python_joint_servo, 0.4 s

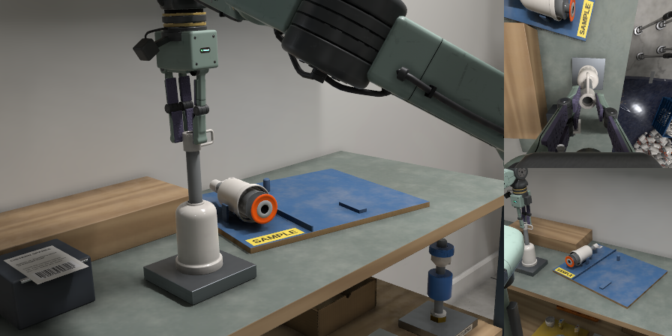R joints -49 118 82 78 64 102 -108, 768 45 246, 0 0 -100, -96 27 0, 25. Torso joints 588. Camera 248 769 421, 48 -84 -26, -87 -49 -4
arm.servo_j([-0.849, 2.059, 1.438, 1.358, 1.109, 1.781, -1.891])
arm.gripper.move(0.025)
torso.move(0.588)

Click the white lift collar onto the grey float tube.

arm.servo_j([-0.856, 2.033, 1.456, 1.392, 1.125, 1.748, -1.902])
arm.gripper.move(0.000)
